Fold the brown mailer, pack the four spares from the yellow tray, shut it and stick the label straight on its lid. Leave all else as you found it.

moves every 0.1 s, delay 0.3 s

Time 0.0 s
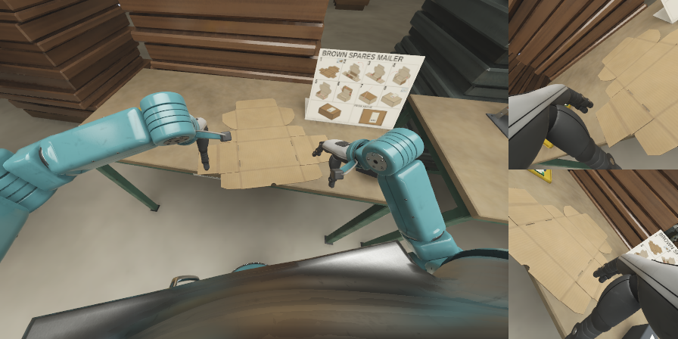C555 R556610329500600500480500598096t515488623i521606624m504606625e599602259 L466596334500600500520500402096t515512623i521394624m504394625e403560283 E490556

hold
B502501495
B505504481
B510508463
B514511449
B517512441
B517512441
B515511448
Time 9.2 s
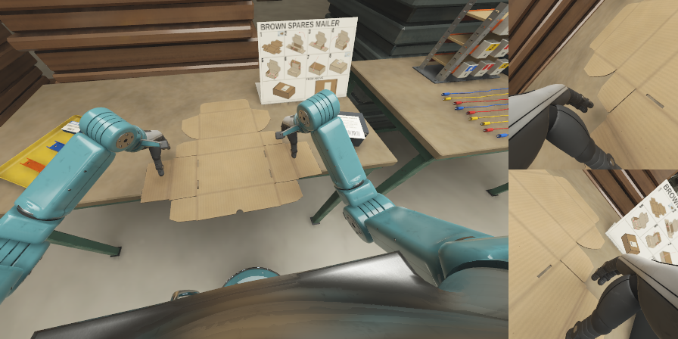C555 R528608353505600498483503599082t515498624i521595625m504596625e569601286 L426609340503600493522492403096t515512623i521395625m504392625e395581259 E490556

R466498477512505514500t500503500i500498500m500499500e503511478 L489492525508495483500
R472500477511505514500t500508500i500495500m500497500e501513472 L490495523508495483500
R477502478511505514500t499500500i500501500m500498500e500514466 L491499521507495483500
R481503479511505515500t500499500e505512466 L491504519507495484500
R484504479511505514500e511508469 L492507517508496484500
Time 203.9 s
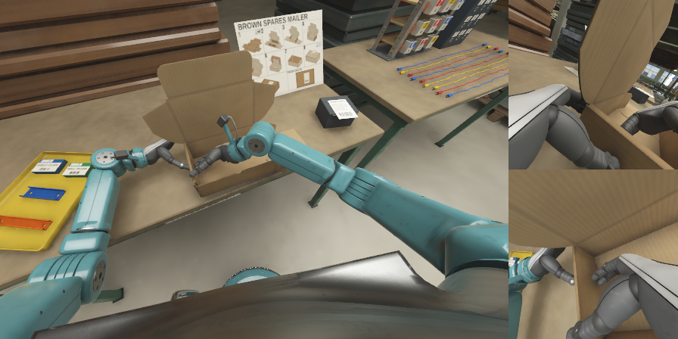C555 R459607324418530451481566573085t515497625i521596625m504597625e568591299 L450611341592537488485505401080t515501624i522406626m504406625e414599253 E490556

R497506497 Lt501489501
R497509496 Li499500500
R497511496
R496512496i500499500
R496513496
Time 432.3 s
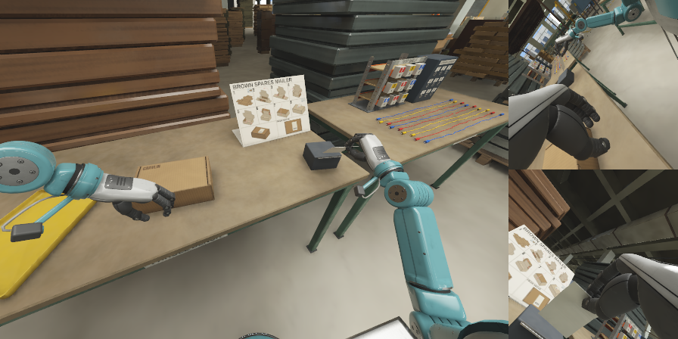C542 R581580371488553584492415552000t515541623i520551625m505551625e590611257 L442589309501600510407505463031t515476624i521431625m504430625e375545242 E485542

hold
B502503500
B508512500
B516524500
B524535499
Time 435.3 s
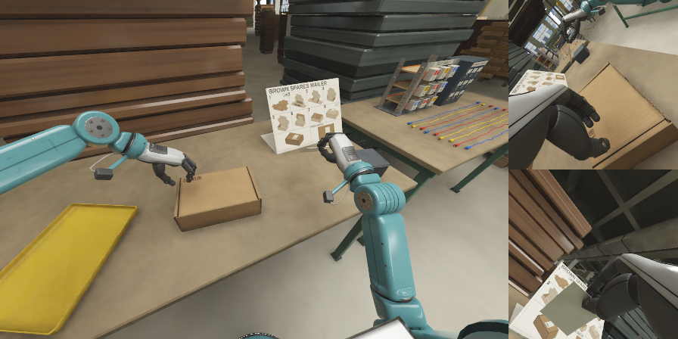C542 R549577362484553583487415552000t515541623i520551625m505551625e573616254 L446593346501600509407504463031t515476624i521431625m504430625e397547271 E485542

R451502487500498499500e488501503
R451504488500497499500e488501504
R451504488e488501506
R451505488500498500500e488500508
R451506487500498500500e489499511
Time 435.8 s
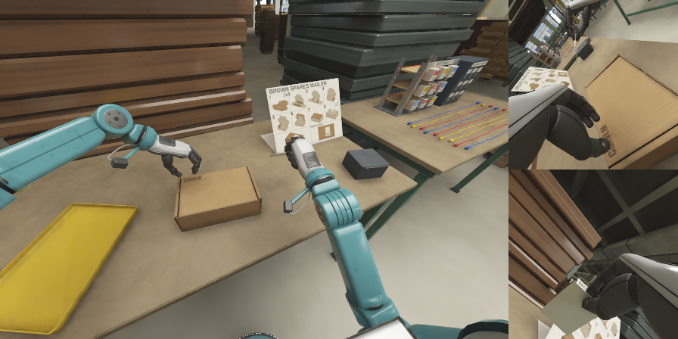C542 R522577355482553583485415551000t515541623i520551625m505551625e566617255 L447593351501600510407504463031t515476624i521431625m504430625e399548273 E485542

R451506487500498499500e489498514
R452506488500498499500e489497518
R453506488500498500500e489495522
R456505489500498500500e489494525
R464504491e490493522
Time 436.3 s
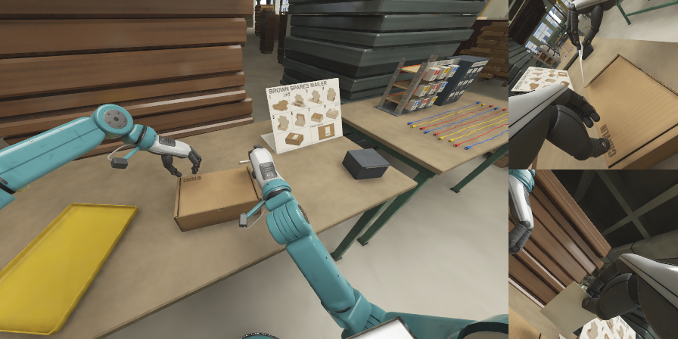C542 R496580348479553582482415550000t515541623i520551625m505551625e559616262 L447593351501600510407504463031t515476624i521431625m504430625e399548273 E485542

R475503494500498500500e493494517
R487502496e497497509
R496501499
Rt501510496i500491496
hold
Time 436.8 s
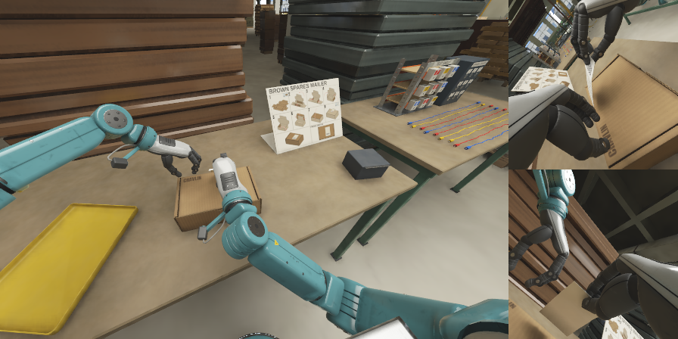C542 R477582343477553582481415549000t515541623i520551625m505551625e554613271 L447593351501600510407504463031t515476624i521431625m504430625e399548273 E485542

hold
hold
R501501500
hold
R501500500
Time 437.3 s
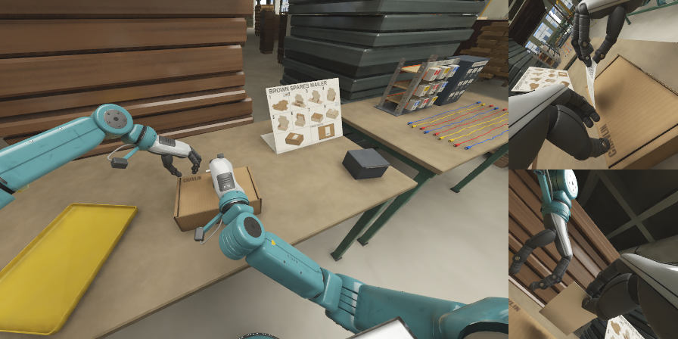C542 R476582342477553582481415550000t515540623i521551624m505551625e554613271 L447593351501600510407504463031t515476624i521431625m504430625e399547273 E485542

hold
hold
R500506501500501500500e502500501
R500511501500502501500e504500501
R500513501e506499503
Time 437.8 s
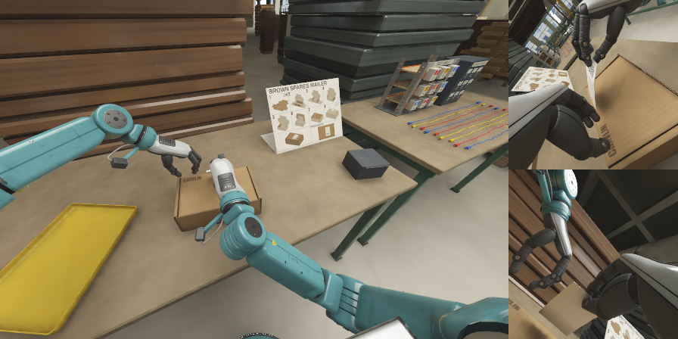C542 R477582342477553582481415550000t515540623i521551624m505551625e554613271 L447593351501600510407504463031t515476624i521431625m504430625e399547273 E485542

R501512500500501501500e507499503
R502512496e507501499
R502512492 L503501501
R502512491 L518502504
R502513492 L535503508
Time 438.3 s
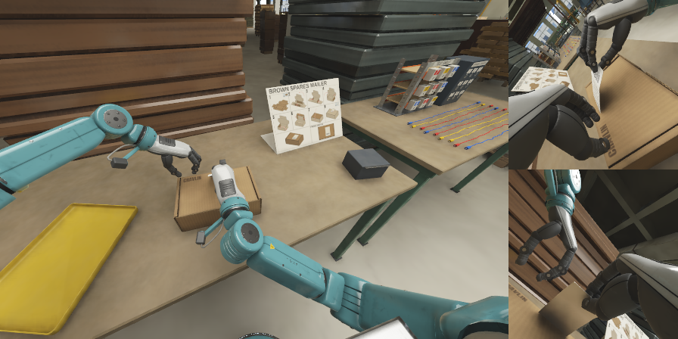C542 R477588342478553582483415550000t515540623i521551624m505551625e557613272 L447593351501600510407504463031t515476624i521431625m504430625e399548273 E485542

R503514493 L545505511
R502514494 L545507510
R501514495 L539516509
R501513496 L531524507e524508510
R501508498 L518523503
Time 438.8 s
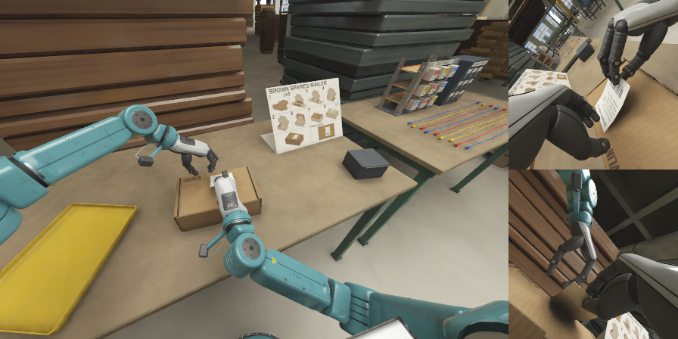C542 R478595338478553582483415550000t515540623i521551624m505551625e560615267 L464595355501600509407504463031t515476624i521431625m504430625e410549280 E485542

R500503499 L506514499
L502502492
L503498486
L503502486
Rt501507498i500494498m500496498 L502509489
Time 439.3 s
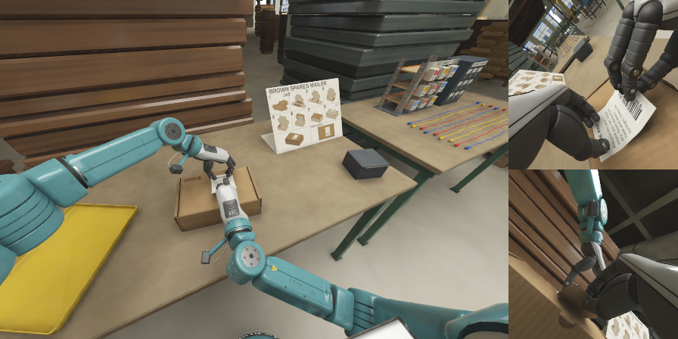C542 R479599337478553582483415550000t515540623i521551624m505551625e562615266 L473603356500600510407504462030t514476624i521431625m504430625e415552283 E485542

Rt500502499i500498499m500499499 L501510494
Rt500499500i500501500m500501500
Rt500499500m500502500 Lt505501501
Rt500498500i500502500m500502500 Lt506502501
Rt500498500i500503500m500503500 Li501499501
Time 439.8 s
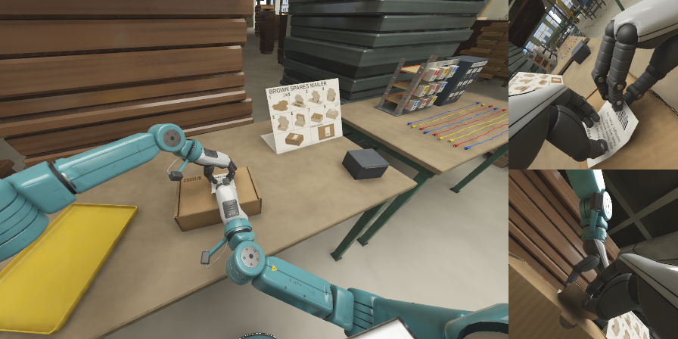C542 R479599337478553582483415550000t516539623i521552624m505551625e562615266 L474603352500599511407504462030t511475624i521431625m504430625e412552281 E485542

Rt499494500i500507500m500508500 Lt507502501
Rt499489501i500510501m500511501 Lt508502502
Rt499489500i500509501 Lt508502502
Rt499490500 Lt509502501
Rt499494500i500503500m499502500
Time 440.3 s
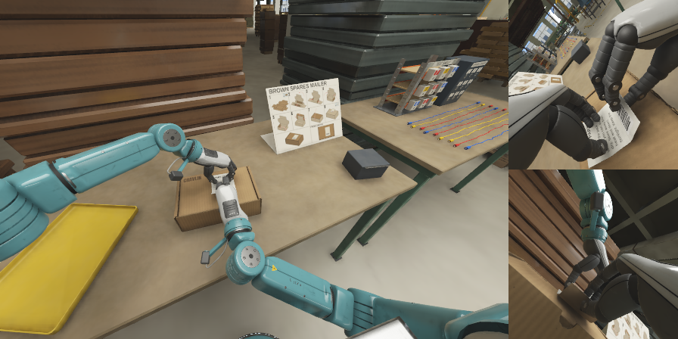C542 R479599337478553582483415550011t516533624i521558625m505559625e562615266 L474603352500599511407504462030t512475624i521431626m504430625e412552281 E485542

Rt498497500 Lt510503501
hold
Rt498501500 Lt510503501
Rt498502500 Lt511503501
Rt498503499
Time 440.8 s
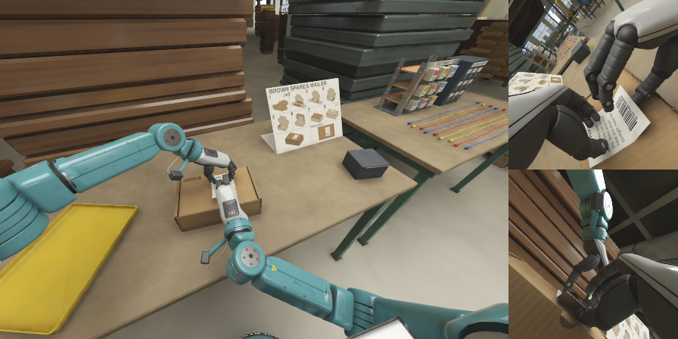C542 R479599337478553582483415550027t516522624i521564625m504565625e562615266 L474603352500599511407504463030t513475624i522430626m504430625e412551281 E485542

Rt499503499 Lt511503501
Rt499504499 Lt510503501
R501499497t499503500 Lt510503501
R502499493t499503500
R503498490
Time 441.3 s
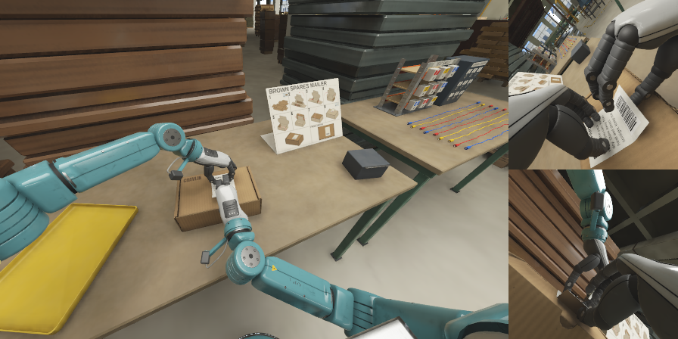C542 R479599337478553582483415550024t515525624i521565625m504565625e562615266 L474603352500599511407504463031t515476624i522430626m504430625e412551281 E485542

R503497489 Lt506503500
R503498488t500502500 Lt504504500
R503497488t501502500
R502498493 Lt503504501
Lt502504501
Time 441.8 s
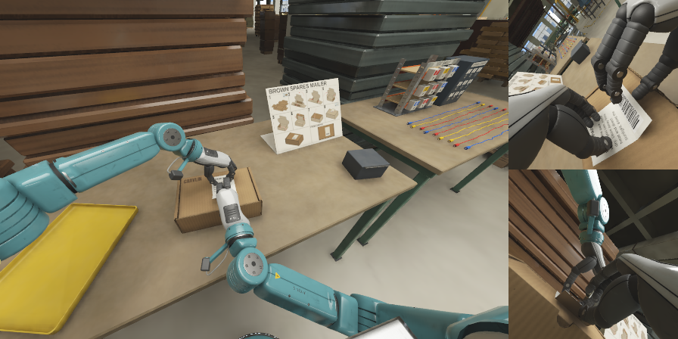C542 R480598332478553582483415550022t514528624i521565625m504565625e563616262 L474603352500599510407504463031t519476624i522430626m504430625e412551281 E485542

R500501501 Lt501504501
hold
Lt500503501
hold
R499501501 Lt500503501
Lt499503501
hold
Lt499503502
Lt499503501
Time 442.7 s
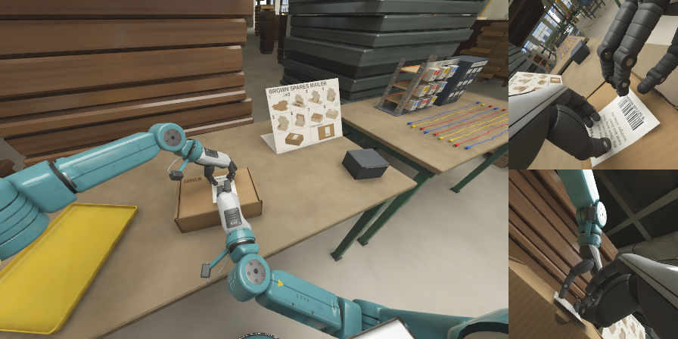C542 R481598330478553582483415550020t515529624i521565625m504565625e564616261 L474603352500600510407504462032t517476624i522430626m504430625e412551281 E485542

Lt498503501
R511497504t500493500i500506500m500506500e510499504
R531491507t500488500i500512500m500512500e528497506
R546486512t500483500i500517500m500515500e541493507 L500505493t498503501
R549485518t500484500i500516500m500516500e545489509 L504496480t497504501
R547485522t500499500i500501500m500501500e544485512 L506496474
R547486523t500499500i500501500m500502500e544482512 L505505481t501500499
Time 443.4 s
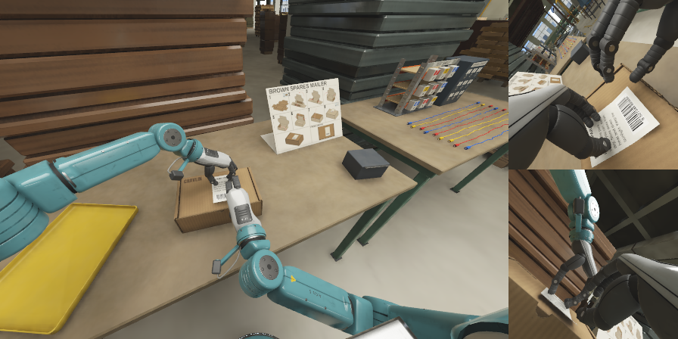C542 R492594333478553582483415550041t515519624i521575625m504575625e574614263 L475603350500600510407504462031t514476625i522430626m504430625e411551281 E485542

R546487527t500495500i500504500m500505500e543479512 L504507485t501497499
R543489532t500487500i500513500m500513500e540475513 L505496482
R541490534t500483500i500516500m500517500e537473513 L505495480t503497499
R541490535t500483500i500516500m500518500e534472511 L504504485t501499500
R531493528t501486499i500511500m500515500 L502512492
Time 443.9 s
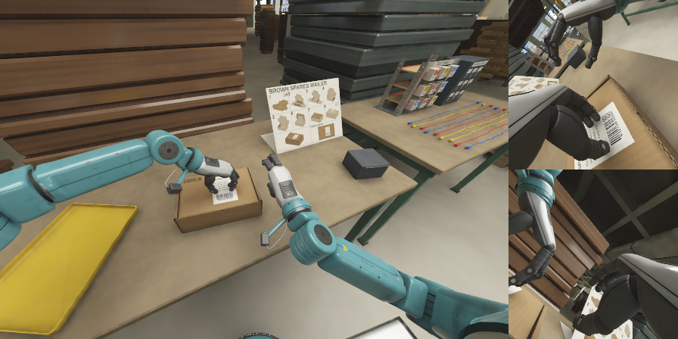C542 R516587347478553582483415550062t515508624i521586626m504586626e597604270 L478602339500600510407504463032t514477625i522430626m504430625e404549277 E485542

R515496514t500491498i500507499 L501508497
Ri500504499 L498496498
L496478499
R500501500 L488464499t501506500i500495500m500494501e489481494
Rt500499500 L474467494t501511500i500489500m500489501e481482487
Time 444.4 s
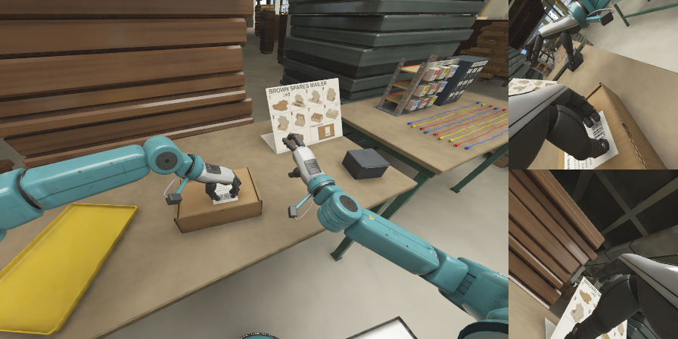C542 R529583358478553582483415550096t515489623i521604625m504606626e608595274 L479603335500600510407504463031t514476624i522430626m504430625e403549276 E485542

L463476491t500516500i499485500m500484501e475489480
L459482491t500518500i499483500m500483500e474494477
L458484490t500519499i500482499m500482499e476495477
L458485490t501516500i500483499m500482499e477496475
L458484490t500515498i500488499m500484499e479496475
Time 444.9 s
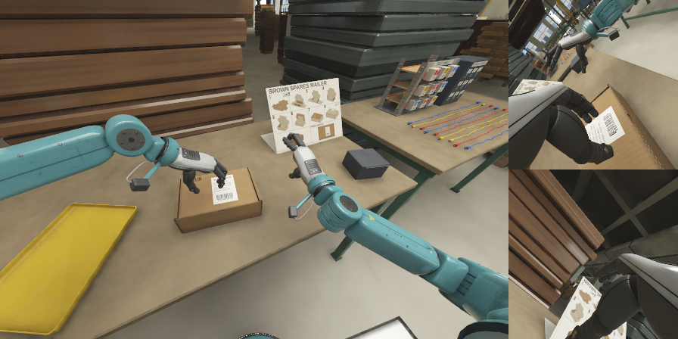C542 R529584358478553582483415550096t515488623i521604625m504606626e608595273 L465588331501599510407505463061t515491625i521415626m504415626e393542268 E485542

L457485490m500490500e482496477
L467488492i500496499
L484494496i500497499
Lt500501500
hold
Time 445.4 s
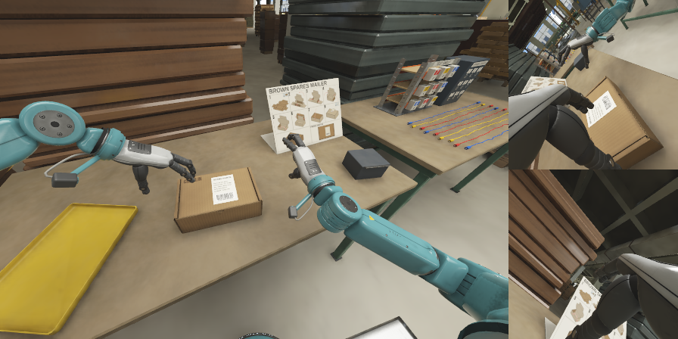C542 R529584358478553582483415550096t515488623i521604625m504606626e608595273 L443580326501599510407505463096t515511623i521397625m504394625e382540255 E485542

hold
hold
hold
L501500501
R500500499
hold
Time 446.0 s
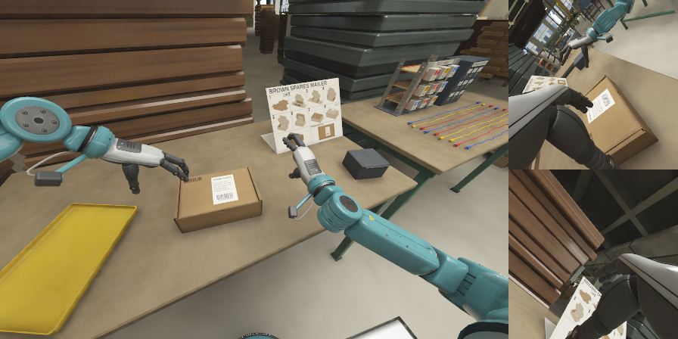C542 R529584358478553582483415550096t515488623i521604625m504606626e608595273 L443580326501600510407504463096t515512623i521394624m504394625e382540254 E485542

hold
hold
L500501500
hold
hold
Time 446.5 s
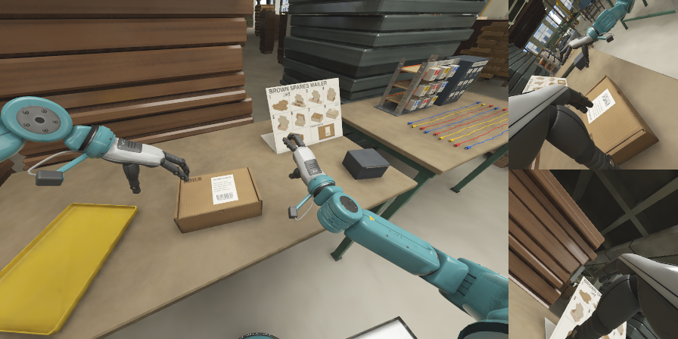C542 R529584357478553582483415550096t515488623i521604625m504606626e608595273 L443580326501600510407504463096t515512623i521394624m504394625e382540255 E485542

hold
hold
hold
hold
hold
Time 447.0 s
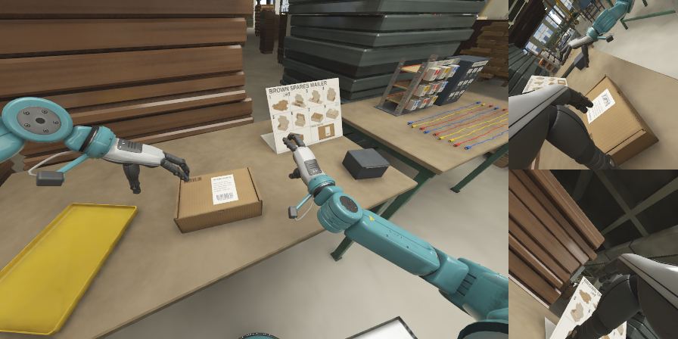C542 R529584357478553582483415550096t515488623i521604625m504606626e608595273 L443580326501600510407504463096t515512623i521394624m504394625e382540255 E485542

hold
hold
hold
hold
hold
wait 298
done
